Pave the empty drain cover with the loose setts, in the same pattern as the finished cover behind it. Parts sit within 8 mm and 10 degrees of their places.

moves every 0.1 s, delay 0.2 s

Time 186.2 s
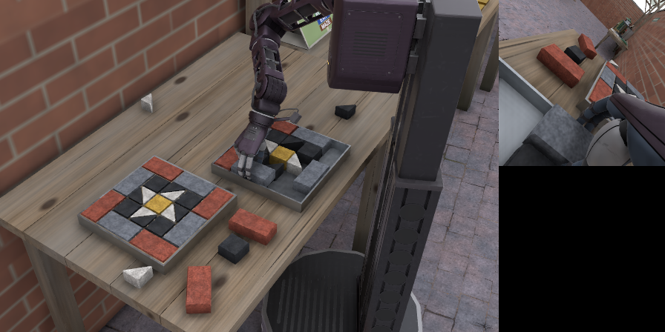C540 R505734527500600500444500417045t512510605i520567606m505568605r492536547l482535543e516677613

R500498499t500496500i500504500m500504500
R500494499t500492500i500510500m500510500r500500501l500500501
R500489499r500498505l500499503
R501481499r500499504e492489502
R501475500l501499504
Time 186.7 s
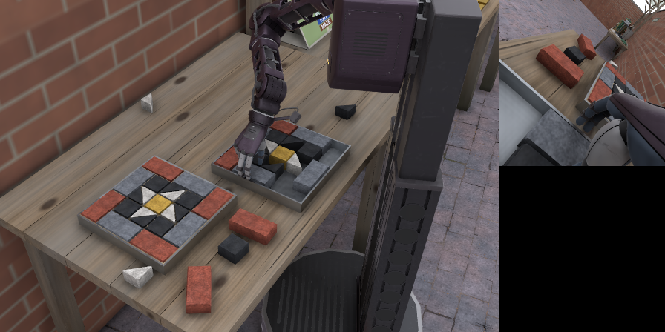C540 R505733527500600500444500417055t512505605i520573606m505573606r492536547l482535543e516677613

R501468499r500500502l500500503
R500464499
R500467498r500500502
R500473499r500500502l500500501
R500481499
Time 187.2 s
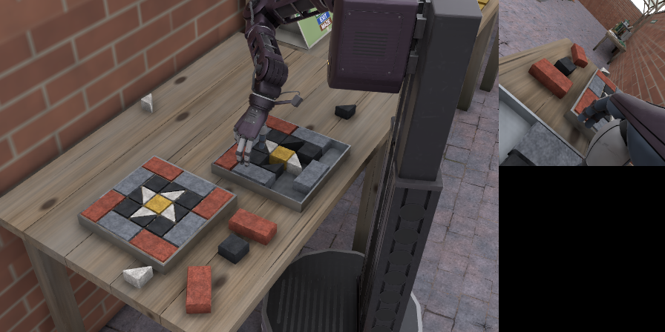C540 R505719527499600500444500417064t513501605i520578606m505578606r492534552l482534548e512670614

R501487499r500500502
R501493498l501499501
hold
R500500499
hold
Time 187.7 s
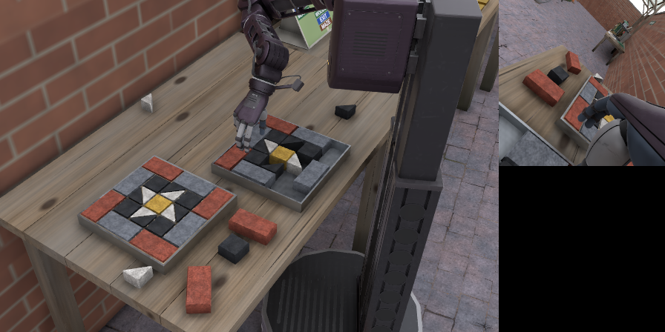C540 R505710527500600500444500417064t513501605i520578606m505578606r492534555l482534549e509666614

hold
R500500499
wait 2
R500500498
hold
R500500499
hold
R500500499
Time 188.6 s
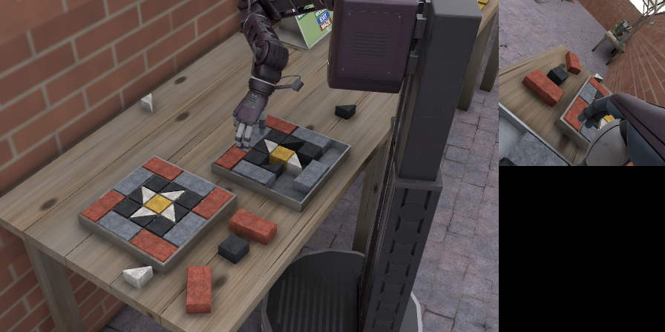C540 R505710527500600500444500417064t513501605i520578606m505578606r492534555l482533550e509666614

R497501500500501500500e499496501
R481503508501507499500e500492506
R454506524503518499500e505490516
R427506545503530499500e510486524
R409503568502540500500e515482530
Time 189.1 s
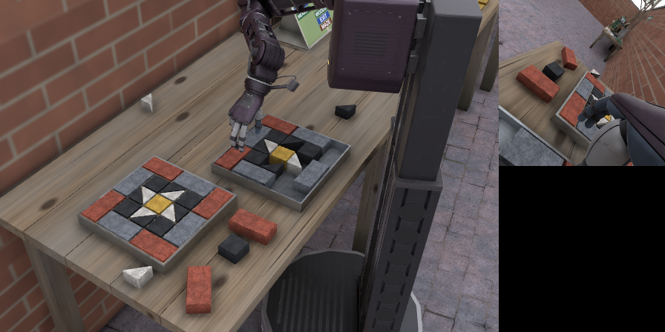C540 R500711530500600501439501421064t513501605i520578606m505578606r492534555l482533550e509664615

R407495584501543501500e517480530
R417489590499542502500e518481528
R438486579498534503500e516484522
R464488553498522503500
R486493523500510502500
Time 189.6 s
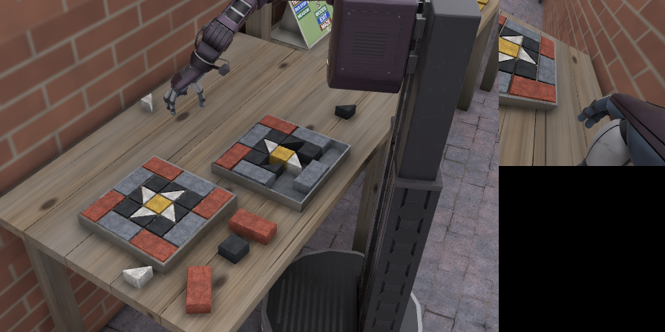C540 R459710567502600501403502476064t513501605i520578606m505578606r492534555l482533550e516656628

R497498505
hold
hold
hold
hold
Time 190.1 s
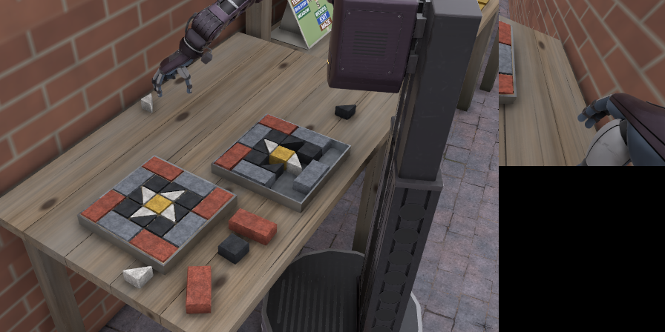C540 R453708577500600500401500489064t513501605i520578606m505578606r492534555l482533550e519653631

hold
R502499498
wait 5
R500499500
hold
hold
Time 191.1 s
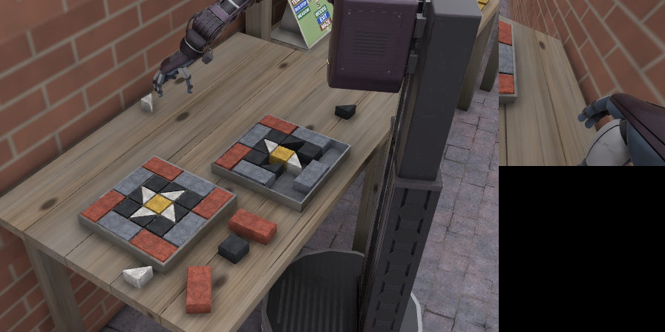C540 R453708577500600500401500489064t513501605i520578606m505578606r492534555l482533550e519653631

hold
R497502503t500510500i500490500m500490500
R493504509t500505500i500498500m500498499
R487507517i500498500m500497500
R481509524t500503500i500496500m500495500
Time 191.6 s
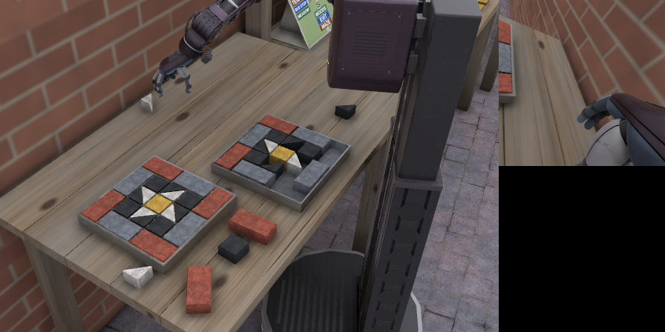C540 R452708578500600500401500489055t513505605i520573606m505573606r492534555l482533550e519653632

R475512531t500504500i500496500m500495500
R471515536t500504500i500496500m500496500
R469519539t500504500m500498500
R468523540t500511499i499495499m500494499r500500498l500500498
R470525537t500503500i500498500m500498500r500499500l501500500
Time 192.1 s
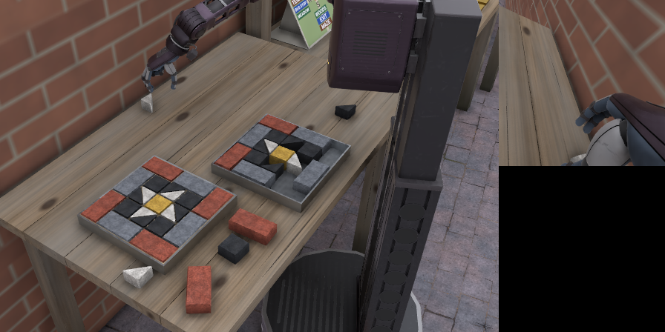C540 R441714593500600500401500489046t513510605i520569606m505568605r492534555l482533550e519653632

R474526532t500498500i500501500m500501500r500500501l500500501
R481527524i500502500l500500501
R487526516
R493521508
R497514503t500499500
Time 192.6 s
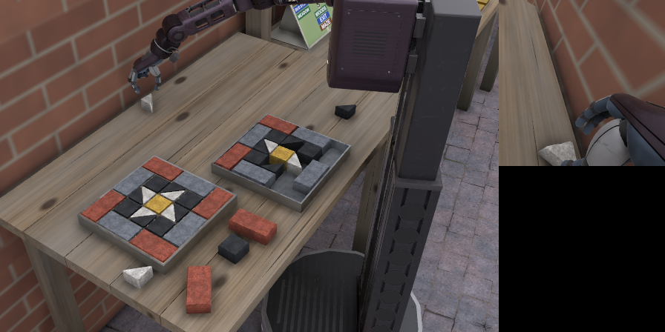C540 R428727609500600500401500489043t513512605i520568605m505567605r492534556l482533550e513658624

R500507500500500500500
hold
hold
hold
hold
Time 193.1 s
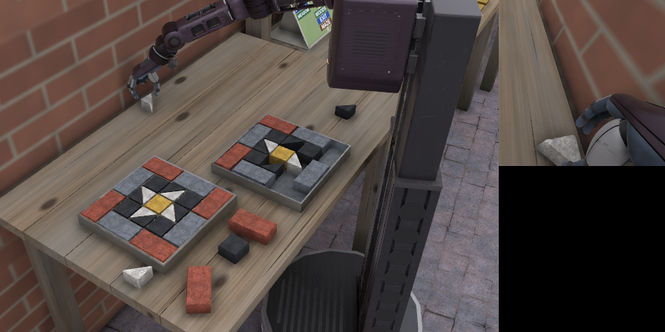C540 R426733611500600500401500489044t512511605i520568605m505567605r492534556l482533550e510663619

hold
R500499499
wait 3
R501507499t500505500i500495500m500495500
R501515499
R501515499t500505500i500495500m500495500
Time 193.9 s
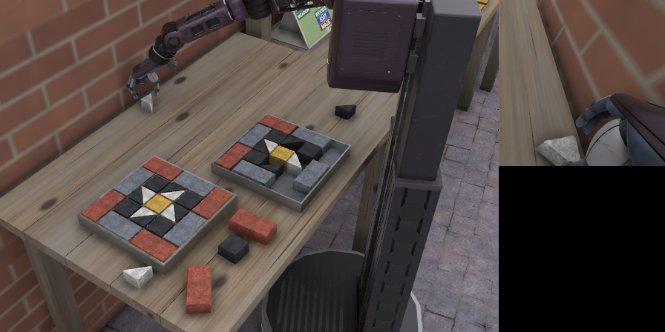C540 R426733611500600500401500489044t512511605i520568605m505567605r492534556l482533550e510663618

R501509499t500504500i500495500m500495500
Rt500504500i500495500m500495500
Rt500504500i500495500m500495500
Rt500505500i500495500m500495500
Rt500501500i500499500m500499500
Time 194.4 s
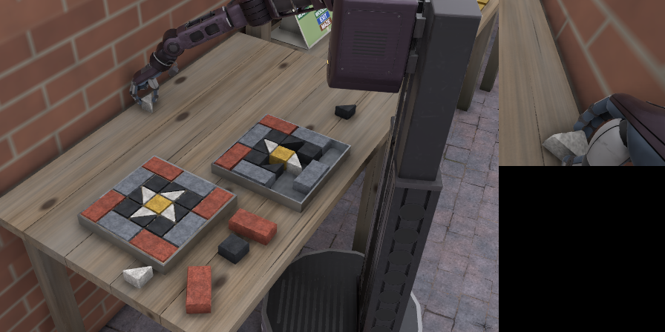C540 R426738611500600500401500489028t513518605i520559605m505559605r492534556l482533550e509666615

Rt500506499i500498500m500498499r500500499l500500499
Rt501512497i499496499m500496498r500500497l500500498
Rt501514496i499494498m500494497
Rm500494498r500500498l501500498
Rt501514497i499492498m500492498r500500498l501501498
Rr500500498
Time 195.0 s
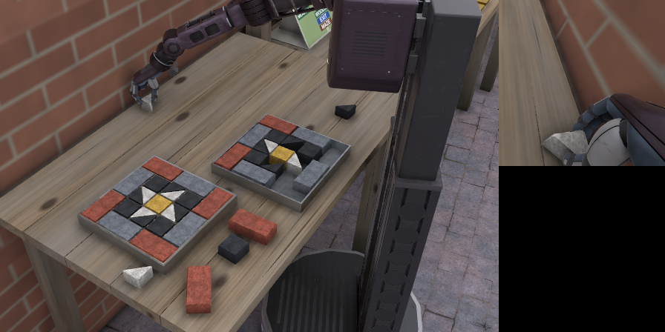C540 R426738611500600500401500489024t513521604i520558605m505557605r492534553l482533548e509666615

Rr500500498l500500498
R501496499m500493498r500500498l500500498
R501490499
R501480499500499500500r500500498l500500498e502486514
R501470499
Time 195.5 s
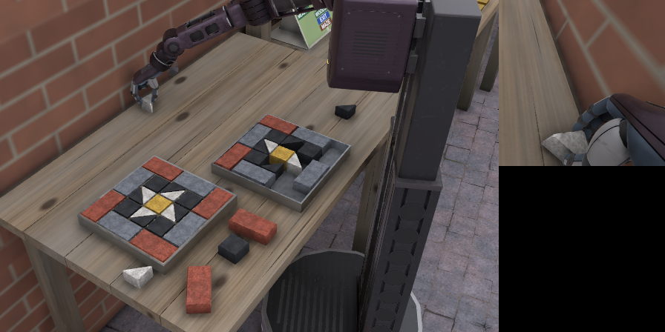C540 R426737611500600500401500489024t513520605i520557605m505556605r492534550l482534545e509666615

R509468494500495500500
R523474487500489500500r500501499l500501499
R537482480500483500500
R544490476500481500500
R548496474500480500500e526493525
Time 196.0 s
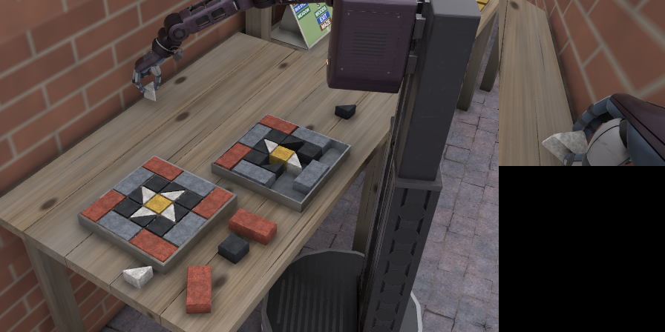C540 R431725608500600500402500479024t513520605i520557605m505556605r492534548l482534543e514658625

R549499473499479500500r499501499e524494521
R549500473499479499500
R549500473500479499500
R549500473500480499500
R549499473500479500500
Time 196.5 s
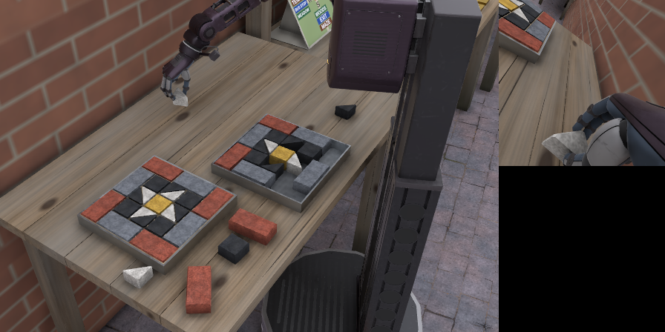C540 R454724596500600500415500447024t513520605i520557605m505556605r491536547l482535543e527654637

R549500473499479500500
R548500473499479499500
R548500473500479499500e510497506
R548500473500479500500e508496505
R548500473500479500500
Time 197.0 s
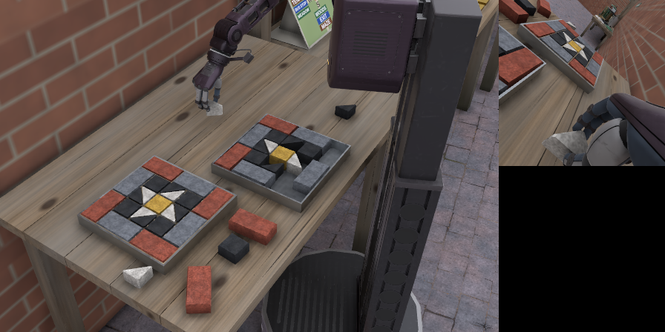C540 R478723583500600500439500421024t513520605i520557605m505556605r491536547l482535543e536654642

R548500473500480499500
R548500474500480499500
R547500474500480499500
R548500473500479499500
R548500473500479500500
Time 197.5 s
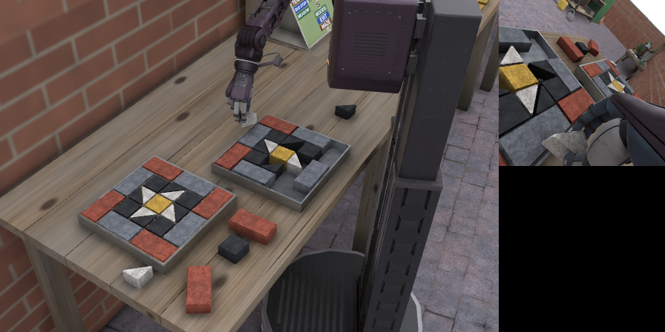C540 R501724570500600500470500405024t513520605i520557605m505556605r491536547l482535543e539654644

R546500475499480500500
R543501476500482500500
R538502478500484499500
R531504482500487499500
R523505487500489500500
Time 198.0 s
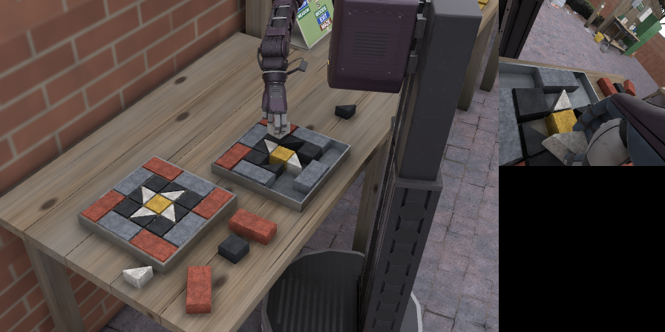C540 R524724557499600500503500400024t513520605i520557605m505556605r491536547l482535543e538659641

R514506492500492500500
R508506495
hold
hold
hold
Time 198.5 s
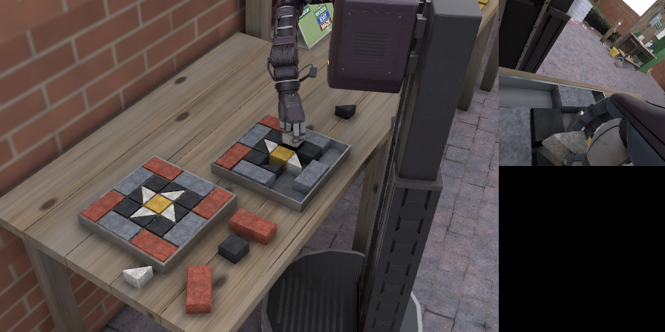C540 R533727552500600500518500402024t513520605i520557605m505556605r491536547l482535543e535664638

hold
hold
R499500499
R499501500
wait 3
R500501499500499500500
R500504499499498500500
R500509499
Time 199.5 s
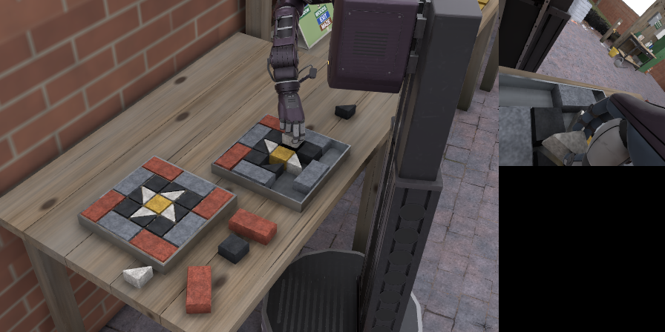C540 R532727552500600500517500402024t513520605i520557605m505556605r491536547l482535543e535665638

R500514500
R500514499e499504497
R500511499e498502498
R500506499
hold
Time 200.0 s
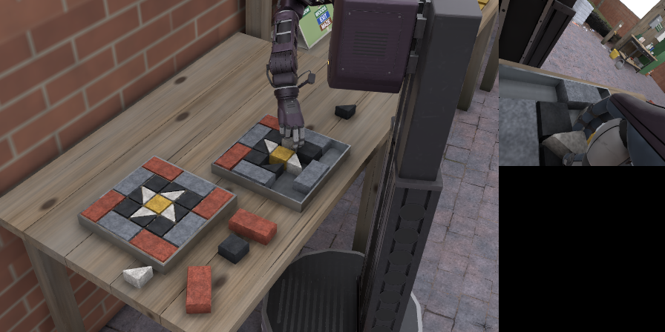C540 R532732553500600499519499402024t513520605i520557605m505556605r491536547l482535543e535666637

hold
R500500499t500507498i499496499m500496498
Rt501500500i500499500m500499500
R500499499t500498500i500502500m500502500
R500498499t500496500i500504500m500504500
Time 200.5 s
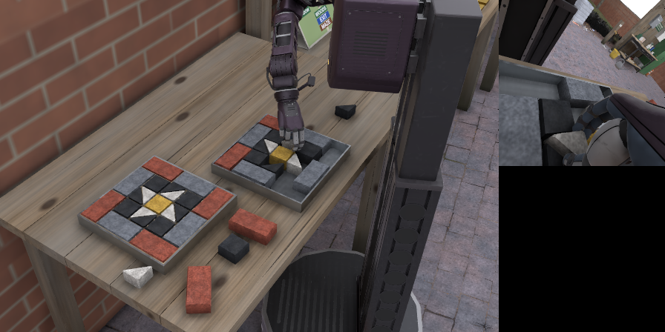C540 R532734552500600499519499402024t513520605i520557605m505557605r491536547l482535543e535666636

R500493500t500491500i500511500m500512500r500500501l500500501
R498486499i500509500m500510500r500498503l501498502
R492479499t500495500i500505500r500499505l500499504
R484475499500499500500t500499500m500501500r500499503l500499503
R470478501
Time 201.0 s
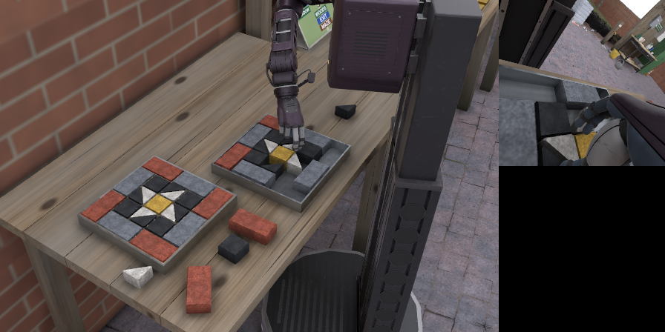C540 R532730553500600499519499402044t513511605i520568605m505568606r491534549l482533545e535665637

R460484501500498500500r500500502l500500501
R457491501l501500501
R464496500l501500501
R478499499r500500502l501500501
Rl500500501
